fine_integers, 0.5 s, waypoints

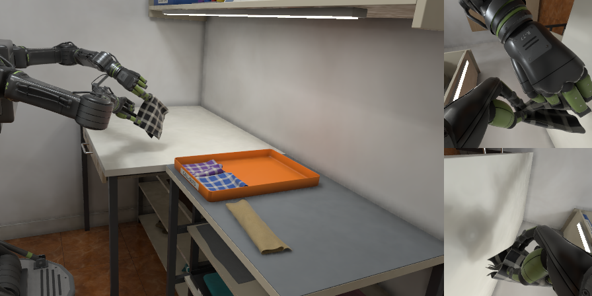R 525 35 933, 86 1 -52, -2 100 0, 41, tips 15 19 125, 24 75 125, 7 75 126, -10 40 66, -22 39 60. L 565 32 1028, 83 -1 -56, 1 100 -1, 0, tips 16 -35 125, 23 -49 125, 8 -50 126, -10 -43 56, -22 -42 51. Base. Camera 190 -1460 1318, 42 86 -30, 91 -42 7
52497,3492,93274,-218,21154,57,4131,1495,1893,12473,2408,7501,12531,662,7546,12550,-976,4020,6584,-2159,3925,5951,56473,3186,102760,79,21679,-128,0,1565,-3456,12549,2337,-4931,12543,841,-4981,12557,-1041,-4255,5593,-2190,-4180,5073,0,0,0

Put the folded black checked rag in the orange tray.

52819,3469,93111,-216,21152,54,4609,1502,1604,12467,2404,7731,12523,658,7782,12543,-980,4012,6584,-2160,3940,5953,56468,3188,102769,78,21677,-128,0,1746,-6062,11554,2016,-3795,12065,554,-3955,12003,-1056,-4221,5612,-2140,-4160,5094,4,1,-1
